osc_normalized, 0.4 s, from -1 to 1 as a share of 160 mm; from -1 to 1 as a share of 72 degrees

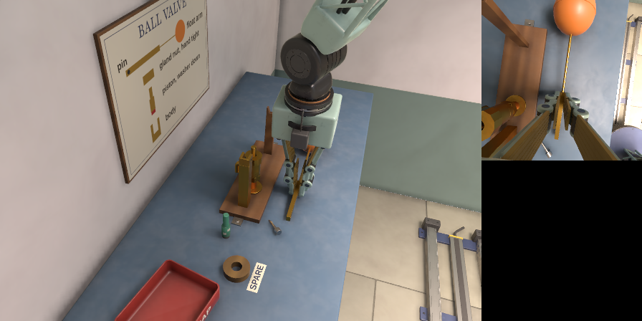R 679 -513 31, -1 -12 -99, -100 0 1, 8. Camera 596 175 645, 24 -74 -63, -95 -32 2

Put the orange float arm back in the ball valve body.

[0.006, -0.002, 0.078, 0.000, 0.000, 0.000, 1.00]
